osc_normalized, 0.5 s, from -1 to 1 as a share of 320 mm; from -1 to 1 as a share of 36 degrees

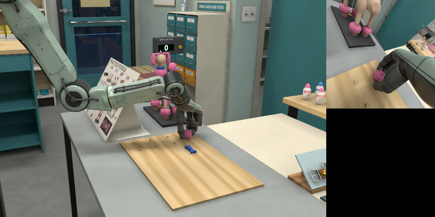R 673 -49 811, 0 0 -100, 81 58 0, 38, tips 19 26 149, 31 83 150, 8 82 150, -14 48 79. Camera 206 -1209 1327, 29 90 -32, 95 -30 0

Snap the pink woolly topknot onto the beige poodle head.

[0.000, 0.000, 0.028, 0.000, 0.000, 0.000, 0.64, 0.002, 0.034, -0.006, -0.003, -0.019, -0.006, -0.002, -0.018, -0.004, 0.001, 0.000, -0.019]
